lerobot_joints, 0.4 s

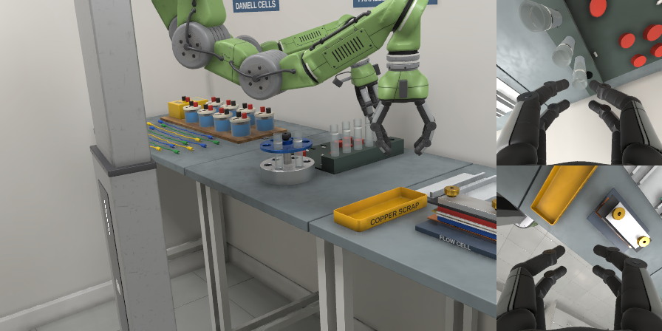R joints 52 -9 64 64 105 164 91, 338 -527 205, 0 0 -100, 79 -61 0, 42, tips 19 -28 146, 18 29 146, -18 29 147, -18 -29 147. L joints -21 24 29 51 146 108 56, 637 -16 148, 24 -9 -97, 35 94 0, 29, tips 18 22 147, 18 -23 147, -18 -23 147, -18 24 147. Torso joints 845. Base. Camera -345 -1391 508, 36 89 -29, 91 -40 -8
{"right_j1.pos": 52.0, "right_j2.pos": -9.4, "right_j3.pos": 63.8, "right_j4.pos": 63.7, "right_j5.pos": 105.4, "right_j6.pos": 164.3, "right_j7.pos": 90.8, "right_grip.pos": 33, "right_thumb_x.pos": 18.9, "right_thumb_y.pos": -28.4, "right_thumb_z.pos": 146.2, "right_index_x.pos": 18.4, "right_index_y.pos": 29.5, "right_index_z.pos": 146.4, "right_middle_x.pos": -18.4, "right_middle_y.pos": 29.4, "right_middle_z.pos": 146.8, "right_ring_x.pos": -18.4, "right_ring_y.pos": -29.3, "right_ring_z.pos": 146.6, "left_j1.pos": -21.0, "left_j2.pos": 23.8, "left_j3.pos": 28.8, "left_j4.pos": 51.2, "left_j5.pos": 145.6, "left_j6.pos": 107.6, "left_j7.pos": 56.0, "left_grip.pos": 23, "left_thumb_x.pos": 18.4, "left_thumb_y.pos": 22.1, "left_thumb_z.pos": 147.1, "left_index_x.pos": 18.4, "left_index_y.pos": -23.3, "left_index_z.pos": 147.0, "left_middle_x.pos": -18.4, "left_middle_y.pos": -23.0, "left_middle_z.pos": 147.2, "left_ring_x.pos": -18.4, "left_ring_y.pos": 23.7, "left_ring_z.pos": 146.9, "t1.pos": 844.7, "forward.pos": 0.0, "left.pos": 0.0, "turn_left.pos": 0.0}

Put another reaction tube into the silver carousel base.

{"right_j1.pos": 52.0, "right_j2.pos": -9.4, "right_j3.pos": 63.8, "right_j4.pos": 63.7, "right_j5.pos": 105.4, "right_j6.pos": 164.3, "right_j7.pos": 90.8, "right_grip.pos": 33, "right_thumb_x.pos": 18.9, "right_thumb_y.pos": -27.7, "right_thumb_z.pos": 146.1, "right_index_x.pos": 18.4, "right_index_y.pos": 29.5, "right_index_z.pos": 146.6, "right_middle_x.pos": -18.4, "right_middle_y.pos": 29.7, "right_middle_z.pos": 147.0, "right_ring_x.pos": -18.4, "right_ring_y.pos": -29.0, "right_ring_z.pos": 146.5, "left_j1.pos": -21.0, "left_j2.pos": 24.1, "left_j3.pos": 27.1, "left_j4.pos": 50.7, "left_j5.pos": 146.9, "left_j6.pos": 104.9, "left_j7.pos": 57.3, "left_grip.pos": 3, "left_thumb_x.pos": 18.4, "left_thumb_y.pos": 8.0, "left_thumb_z.pos": 143.2, "left_index_x.pos": 18.4, "left_index_y.pos": -5.4, "left_index_z.pos": 141.3, "left_middle_x.pos": -18.4, "left_middle_y.pos": -3.9, "left_middle_z.pos": 142.0, "left_ring_x.pos": -18.4, "left_ring_y.pos": 6.0, "left_ring_z.pos": 141.6, "t1.pos": 844.8, "forward.pos": 0.1, "left.pos": -0.2, "turn_left.pos": 0.0}
